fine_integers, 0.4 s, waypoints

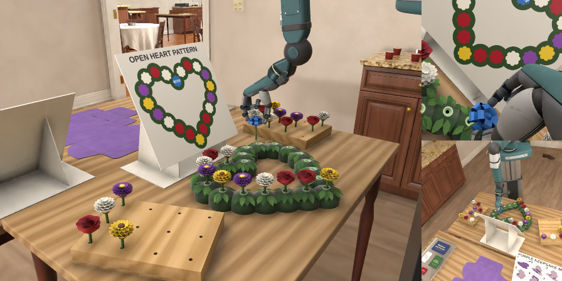R 458 -180 152, 0 0 -100, 90 -44 0, 27, tips 15 17 124, 15 73 125, 6 44 65. Camera 490 875 506, 9 -92 -38, -100 -9 -1
45783,-18043,15171,-26676,-16548,23,2687,1476,1659,12410,1483,7323,12521,640,4369,6549

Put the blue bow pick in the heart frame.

48566,-11085,13303,-25185,-18752,-48,1225,1485,2284,12331,1626,6792,12470,641,4371,6539
